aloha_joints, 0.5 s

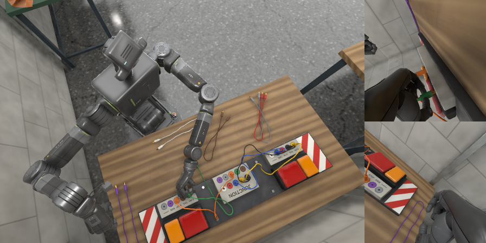R joints 131 87 -87 112 -102 96 -138, 422 -469 1042, 0 0 -100, 92 -38 0, 15, tips 17 26 107, 17 68 108, 6 43 74, -10 40 66, -22 39 59. L joints 91 2 -94 71 33 -9 -27, 626 -234 896, 87 -39 -29, 41 91 -2, 1, tips 18 -35 106, 19 -56 108, 7 -45 62, -10 -44 56, -22 -42 51. Torso joints 185. Base. Camera 557 -159 1781, -23 21 -95, 76 65 -4
[1.584, 0.031, -1.645, 1.238, 0.570, -0.164, -0.466, 0.01, 0.018, -0.035, 0.106, 0.019, -0.056, 0.108, 0.007, -0.045, 0.062, -0.010, -0.044, 0.056, -0.022, -0.042, 0.051, 2.287, 1.516, -1.517, 1.950, -1.785, 1.673, -2.400, 0.15, 0.017, 0.026, 0.107, 0.017, 0.068, 0.108, 0.006, 0.043, 0.074, -0.010, 0.040, 0.066, -0.022, 0.039, 0.059, 0.185, 0.000, 0.000, 0.000]

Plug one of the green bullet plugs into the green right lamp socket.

[1.485, 0.034, -1.576, 1.200, 0.543, -0.094, -0.458, 0.00, 0.022, -0.062, 0.087, 0.026, -0.031, 0.086, 0.007, -0.045, 0.062, -0.010, -0.043, 0.055, -0.021, -0.042, 0.051, 2.286, 1.516, -1.517, 1.947, -1.786, 1.671, -2.402, 0.15, 0.017, 0.025, 0.107, 0.017, 0.068, 0.108, 0.006, 0.043, 0.074, -0.010, 0.040, 0.066, -0.021, 0.039, 0.059, 0.184, 0.000, 0.000, 0.000]
